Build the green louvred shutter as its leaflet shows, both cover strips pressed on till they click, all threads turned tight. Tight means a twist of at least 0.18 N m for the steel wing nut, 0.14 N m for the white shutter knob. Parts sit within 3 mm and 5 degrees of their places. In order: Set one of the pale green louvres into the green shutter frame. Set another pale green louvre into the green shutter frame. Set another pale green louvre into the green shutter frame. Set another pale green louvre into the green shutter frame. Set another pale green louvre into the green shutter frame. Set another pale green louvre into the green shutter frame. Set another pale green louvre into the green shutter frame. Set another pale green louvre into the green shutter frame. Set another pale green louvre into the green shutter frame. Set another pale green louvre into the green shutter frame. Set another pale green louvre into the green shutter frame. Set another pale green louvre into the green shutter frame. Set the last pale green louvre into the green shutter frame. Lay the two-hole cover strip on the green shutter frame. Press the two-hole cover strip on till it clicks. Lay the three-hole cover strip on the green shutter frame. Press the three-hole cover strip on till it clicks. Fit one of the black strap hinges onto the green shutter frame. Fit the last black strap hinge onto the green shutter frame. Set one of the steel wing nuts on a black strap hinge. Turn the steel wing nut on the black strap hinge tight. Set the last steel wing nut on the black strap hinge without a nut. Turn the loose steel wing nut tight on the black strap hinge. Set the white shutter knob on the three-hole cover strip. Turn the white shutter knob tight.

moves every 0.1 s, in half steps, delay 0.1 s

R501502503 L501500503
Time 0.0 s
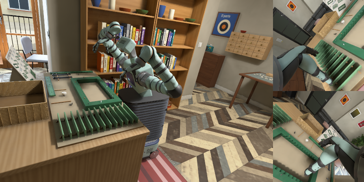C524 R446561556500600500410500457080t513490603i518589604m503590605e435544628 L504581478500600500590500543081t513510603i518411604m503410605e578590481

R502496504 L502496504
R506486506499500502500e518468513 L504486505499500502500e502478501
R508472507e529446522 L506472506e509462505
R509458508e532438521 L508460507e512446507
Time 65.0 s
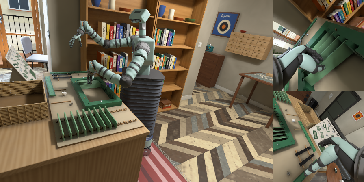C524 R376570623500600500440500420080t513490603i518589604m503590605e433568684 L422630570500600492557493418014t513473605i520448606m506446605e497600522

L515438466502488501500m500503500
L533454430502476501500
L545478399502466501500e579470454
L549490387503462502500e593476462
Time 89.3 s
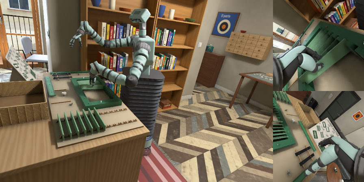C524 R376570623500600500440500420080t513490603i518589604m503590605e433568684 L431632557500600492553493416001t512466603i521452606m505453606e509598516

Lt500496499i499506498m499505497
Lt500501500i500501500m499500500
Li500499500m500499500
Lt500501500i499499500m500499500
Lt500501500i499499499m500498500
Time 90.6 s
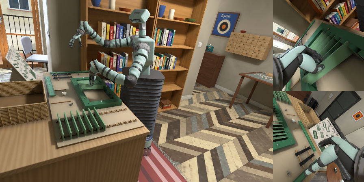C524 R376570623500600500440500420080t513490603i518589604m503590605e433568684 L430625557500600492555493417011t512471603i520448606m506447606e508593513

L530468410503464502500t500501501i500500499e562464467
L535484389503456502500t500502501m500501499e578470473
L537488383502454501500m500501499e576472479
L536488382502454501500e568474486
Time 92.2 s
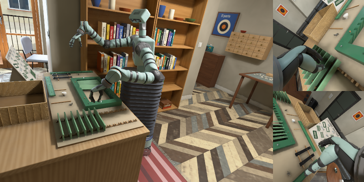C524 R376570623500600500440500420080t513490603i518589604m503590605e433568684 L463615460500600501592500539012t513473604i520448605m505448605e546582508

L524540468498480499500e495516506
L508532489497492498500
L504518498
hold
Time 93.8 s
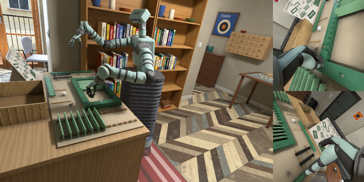C524 R376570623500600500440500420080t513490603i518589604m503590605e433568684 L445621497514599490598485488000t513463604i520458605m505457605e534582505

L446496609498548489500e420496493
L446496612498548489500m500502499e413500500
L446496612500546490500i500503499m500502499e407504508
L446496612500546490500t501497499e400508517
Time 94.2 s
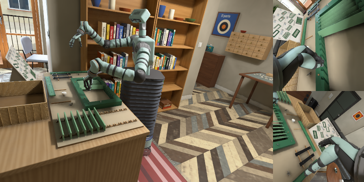C524 R376570623500600500440500420080t513490603i518589604m503590605e433568684 L433620521517597483586476455000t512464605i520458606m506457605e515582505

L446496612498548489500i500502499e392510527
L446494612498548489500e390508537
L449496609498546489500t500496499e392506547
L453500600499542492500t500495498i499502499
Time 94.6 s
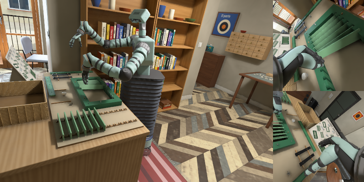C524 R376570623500600500440500420080t513490603i518589604m503590605e433568684 L422620542519595475565469431000t513464605i520458605m506457605e498584511

L470520567499530494500
L490538530500516497500
L505538504500508500500i499503499
L510530490
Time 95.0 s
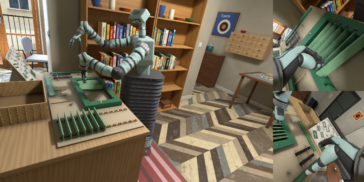C524 R376570623500600500440500420080t513490603i518589604m503590605e433568684 L416626554518594470548465419000t513464604i520458605m506457605e485588520

L510522487
L508518489
L509518492
L508514493
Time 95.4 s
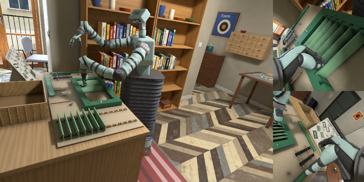C524 R376570623500600500440500420080t513490603i518589604m503590605e433568684 L418630551517594471548466419000t513464604i520458605m506457605e488590519

L505508496
hold
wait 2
Lt500499500i500499500m500500499
Lt500505500i501495500m500495500
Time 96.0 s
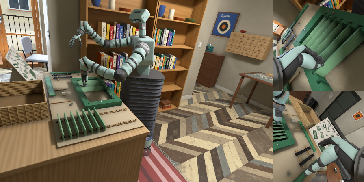C524 R376570623500600500440500420080t513490603i518589604m503590605e433568684 L418631550517594470548466419000t513464604i520457605m506457605e488590519

Lt500509500i501490501m500492500
Li500492500m500493500
L502502501t500506500m500493501
Lm500493501
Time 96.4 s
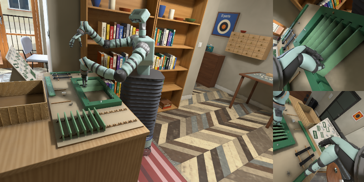C524 R376570623500600500440500420080t513490603i518589604m503590605e433568684 L419631550517594470548466419008t512471604i521449606m505453604e488590519

Lm500492502
L499500504m500492502
L496482509m500491503
L496464509500498500500m500491503
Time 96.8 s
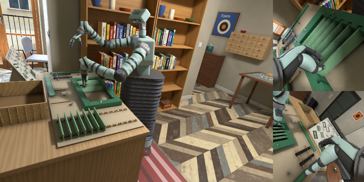C524 R376570623500600500440500420080t513490603i518589604m503590605e433568684 L418629551517594471548466419013t513473604i520448605m505447605e487590519

L509458484502488504500m500499501
L526460452504474508500m500503499e542480464
L541470421506464509500m500504499e571482455
L551480398507458510500e589480454
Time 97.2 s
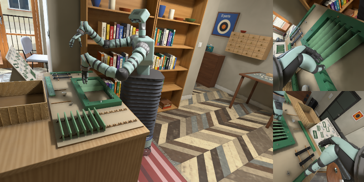C524 R376570623500600500440500420080t513490603i518589604m503590605e433568684 L423621541517596476564471428013t513473604i520448605m505447605e497585511

L555484394506454512500e597478460
L553486395506454512500m500501500e596476469
L553486395506456512500e591476478
L553484395505456514500e585480486
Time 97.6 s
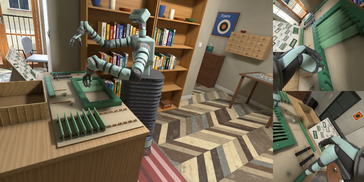C524 R376570623500600500440500420080t513490603i518589604m503590605e433568684 L434617517513598488587482454012t513473604i520448605m505448605e520581504

L553484395505454514500e578486493
L555486394504454511500e567492500
L555486394504456511500e558498506
L555488393506454512500
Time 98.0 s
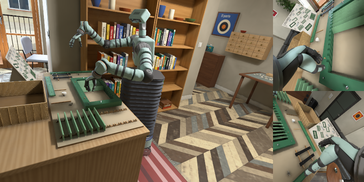C524 R376570623500600500440500420080t513490603i518589604m503590605e433568684 L446613493506600496599493486012t513473604i520448605m505448605e536580505

L556494395504452511500
L557502398501452508500
L557512400501450506500
L557522403500448503500
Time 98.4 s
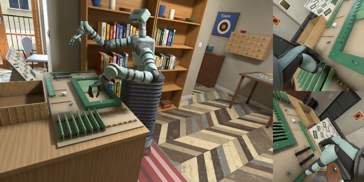C524 R376570623500600500440500420080t513490603i518589604m503590605e433568684 L456612473500600500598500518012t513473604i520448605m505448605e544580506

L553530412498452499500e507512508
L547536428498460499500e498516506
L530540457498474499500
L513538482498488499500
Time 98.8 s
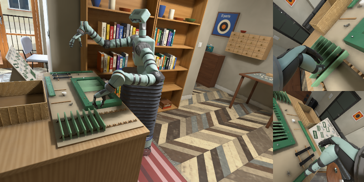C524 R376570623500600500440500420080t513490603i518589604m503590605e433568684 L467620454499600501587500550012t513473604i520448605m505448605e546584509

L504524498
hold
hold
L502502501
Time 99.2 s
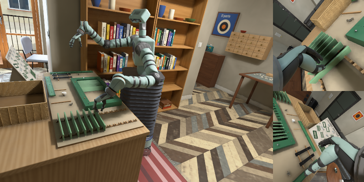C524 R376570623500600500440500420080t513490603i518589604m503590605e433568684 L468622453500600500586500551012t513473604i520448605m505448605e546585509

hold
L502504501t500503500i500497500m500497500
L502514501
L502528501m500497500
L502534501
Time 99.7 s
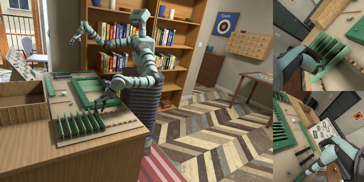C524 R376570623500600500440500420080t513490603i518589604m503590605e433568684 L468625453500600500586500551017t512475604i520446605m505446605e545587510

L502534501498500499500
L500530503
L502524504
L503514502
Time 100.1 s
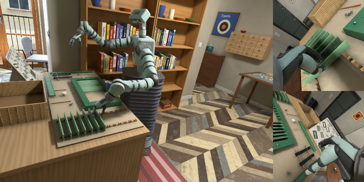C524 R376570623500600500440500420080t513490603i518589604m503590605e433568684 L468632453500600500586500551018t512476604i520445605m505445605e544590511

hold
hold
hold
Lt500496500i500505500m500505500
hold
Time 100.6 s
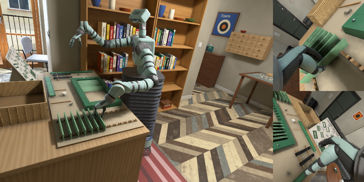C524 R376570623500600500440500420080t513490603i518589604m503590605e433568684 L468633453500600500586500551018t512476604i520445605m505445605e544590511

Lt500496500i500506500m500505500
Lt500496500i500506500m500505500
Lt500496500i500506500m500505500
Lt500496500i500506500m500505500
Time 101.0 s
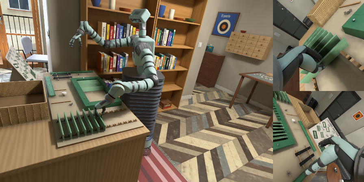C524 R376570623500600500440500420080t513490603i518589604m503590605e433568684 L468633453500600500586500551006t513471604i520453606m505452605e544590511

Lt500499500i499502499m500505500
Lt500497499i499503498m500501499
Lt501492497i498506497m500503497
Lt502485495i499505497m499504497
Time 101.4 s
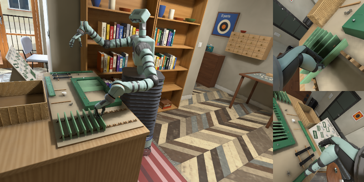C524 R376570623500600500440500420080t513490603i518589604m503590605e433568684 L468633453500600500586500551003t512471605i520456606m505455605e544590511

L502486501t502485494i499505497
L502462501
L497442510500506500500i498505497
L488430526500514500500t501486495i498505497
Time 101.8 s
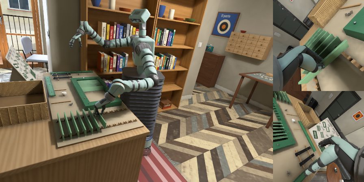C524 R376570623500600500440500420080t513490603i518589604m503590605e433568684 L468627453500600500586500551001t512470604i520457606m505455605e546586510

L472432551500526500500t502487496
L453448582500540500500
L446464602500550497500
L447476610499554492500e474482485
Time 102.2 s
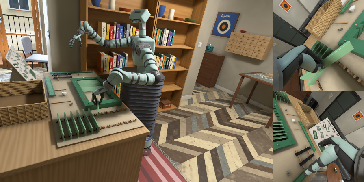C524 R376570623500600500440500420080t513490603i518589604m503590605e433568684 L460614467501600499596500529001t511470604i519458606m505455605e545580507

L451486616498552486500e465480484
L457498618494548481500t504486495i499504498e457472480
L461506618491548476500e447464478
L462512621489548474500e431464479
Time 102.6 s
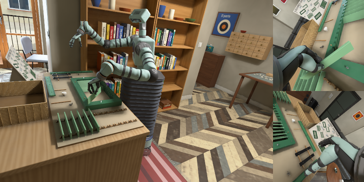C524 R376570623500600500440500420080t513490603i518589604m503590605e433568684 L450612492512599492599487491001t511470604i519457606m505455605e537575503

L465512621489546474500e419470485
L466512619488544473500e406482492
L467514620488544473500e393496503
L467514620489544474500e384510515
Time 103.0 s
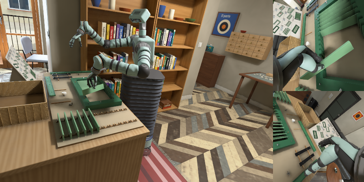C524 R376570623500600500440500420080t513490603i518589604m503590605e433568684 L442615517527593475585465462001t511470604i519457606m505455605e517572502

L465512621489546474500e376518529
L465512621489546474500e372520544
L468512616489544474500e376516555
L471514608490540477500e386512562
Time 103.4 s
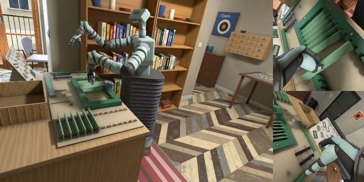C524 R376570623500600500440500420080t513490603i518589604m503590605e433568684 L434618543534583456558445440001t511470604i519457606m505455605e490576511

L478522583492530484500e416514555
L489530544496516492500e460518537
L498528516500506497500
L502514504
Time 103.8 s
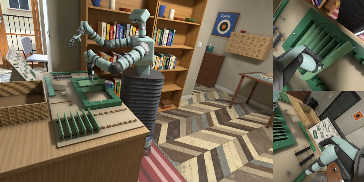C524 R376570623500600500440500420080t513490603i518589604m503590605e433568684 L430623557533576445540436435001t511470604i519457606m505455605e479580519

L503504502
hold
hold
L500502500500498503500
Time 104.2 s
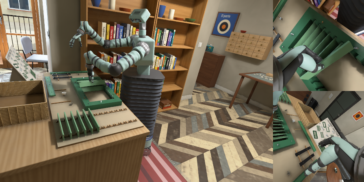C524 R376570623500600500440500420080t513490603i518589604m503590605e433568684 L430624557533577445540436434001t511470604i519457606m505455605e479581519

L500502500499496504500
L502502501500494507500
L503500502500494507500
L502500501500494507500
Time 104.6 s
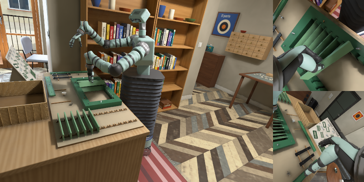C524 R376570623500600500440500420080t513490603i518589604m503590605e433568684 L430624557532578446544438436001t511470604i519457606m505455605e481581519

L500502500501494506500
L502502501499494504500
L500502503498494506500
L500502503500494507500
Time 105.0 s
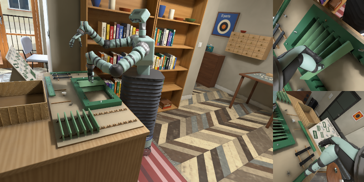C524 R376570623500600500440500420080t513490603i518589604m503590605e433568684 L430624557531579447550439438001t511470604i519457606m505455605e482582518

L502500501501494506500
hold
hold
L503504502499502502500
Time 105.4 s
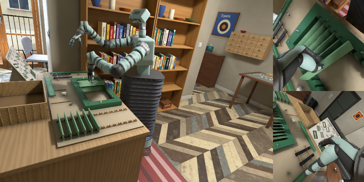C524 R376570623500600500440500420080t513490603i518589604m503590605e433568684 L430624557530580449554441440001t511470604i519457606m505455605e483582518

L504504501498504503500
L506504499499506504500
L506504499499504504500
L504506498
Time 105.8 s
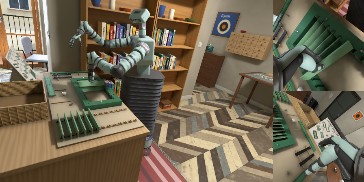C524 R376570623500600500440500420080t513490603i518589604m503590605e433568684 L430625557526581447553442438001t511470604i519457606m505454605e484583517

L505508496
L505510496
L505508496
L507506500
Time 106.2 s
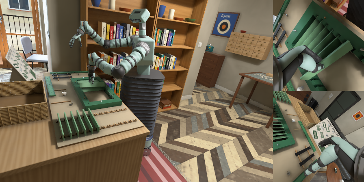C524 R376570623500600500440500420080t513490603i518589604m503590605e433568684 L431626556526581447554442438001t512470604i519457606m505454605e486584517

L508504503
L504504501501500498500
L502504497502498497500
L501506496502494494500
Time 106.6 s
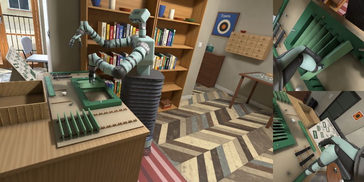C524 R376570623500600500440500420080t513490603i518589604m503590605e433568684 L432627556527581448553442438001t512469604i519457606m505454605e486584516

L499508494502494494500
hold
hold
hold
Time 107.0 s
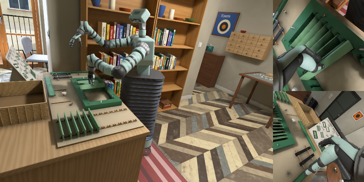C524 R376570623500600500440500420080t513490603i518589604m503590605e433568684 L431628554531581450553441439001t512469604i519457606m505454605e486584517

L504502498511502508500
L506504495521502518500
L510508490524502521500e558528486
L511512488526504519500
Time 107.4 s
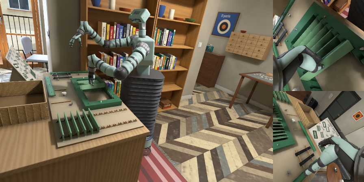C524 R376570623500600500440500420080t513490603i518589604m503590605e433568684 L432629554523588458557453433001t512469604i519457606m505454605e495588514

L510514490527504520500
L510514490526502522500
L508516489524502521500
L507516488524502518500
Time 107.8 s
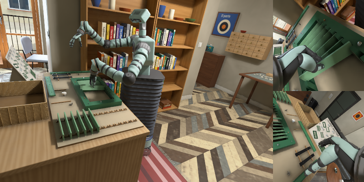C524 R376570623500600500440500420080t513490603i518589604m503590605e433568684 L434631552508597476561477424002t511469604i520456606m505454605e509593513

L507514490519502514500
L508510493514502511500i499507497m500506497
L506506499508500506500t503487496i499508496
hold
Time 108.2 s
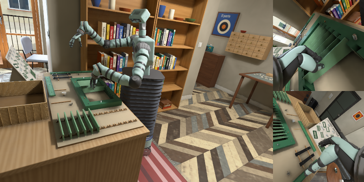C524 R376570623500600500440500420080t513490603i518589604m503590605e433568684 L434633550498599489561493421003t512469604i520453607m505453606e517596513

hold
Lt502490497i499504499m500505498
Lt501496499i499501500m500501499
Lt500500499i500499501m500499500
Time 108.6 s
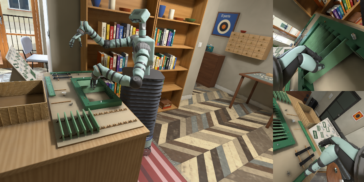C524 R376570623500600500440500420080t513490603i518589604m503590605e433568684 L434633550498599489562493422004t512470604i521454607m505453606e517597513

Lt500501500i500498501m500498500
Lt500501500i500497501m500498500
L502502501t500502500m500498500
Lt500503500i499496500m500495500
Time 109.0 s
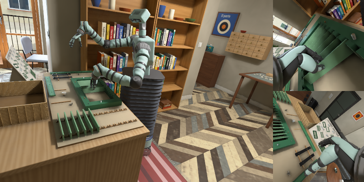C524 R376570623500600500440500420080t513490603i518589604m503590605e433568684 L435633550498599489562493421009t512473604i521451607m505451606e517597513

Lt501503500i499497500m499495500
Lm499495500
Lt500499500i500496500m499494501
Lt500497500m500494501
hold
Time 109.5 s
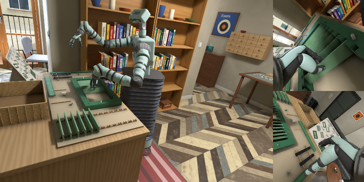C524 R376570623500600500440500420080t513490603i518589604m503590605e433568684 L435633550498599490562493421011t512474604i519452607m504450605e517597513

L499498504m500493502
L495482514
L491464518
L496444499499496502500i501496500m501498501
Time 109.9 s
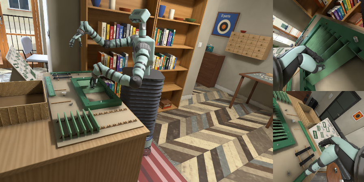C524 R376570623500600500440500420080t513490603i518589604m503590605e433568684 L433629552498599489562493421012t513472604i519451607m504444606e515595512

L505434474500488503500i501493499m501503499e502460474
L515454434504476501500m501504499e531464476
L519476397504464501500t500501500i501496499m500504499e553468480
L522486384504458501500i500501498e556472485
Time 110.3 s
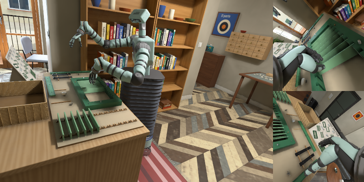C524 R376570623500600500440500420080t513490603i518589604m503590605e433568684 L435618537498600491575495434013t513472604i520446606m505447606e522587507

L522488384504456501500i500502499e551474488
L520488383502456501500i500502499e544478491
L520488383502456501500e535480494
L520488383504456501500e526482495
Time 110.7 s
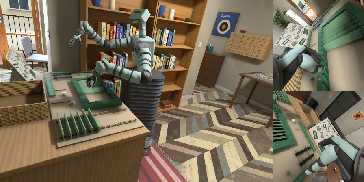C524 R376570623500600500440500420080t513490603i518589604m503590605e433568684 L440615511500600495592498462012t512473604i520448605m505448605e533583506

L520486383503456500500e519482494
L523488382502456501500
L523488382502454501500
L529494384502454501500
